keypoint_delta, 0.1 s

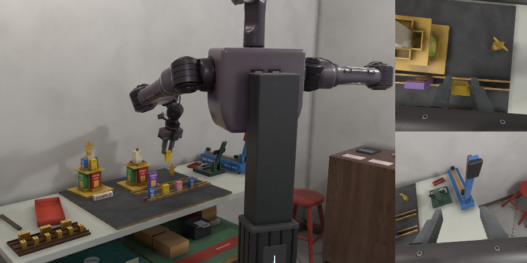R 338 280 1924, -36 58 73, 90 0 44, 59. L -142 476 1913, -20 95 23, 75 0 66, 29. Base. Camera 653, 0 19 98, 100 -1 0

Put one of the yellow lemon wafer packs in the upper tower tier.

R499500500501500500501500500 L457471502497500498503500504 B500500500
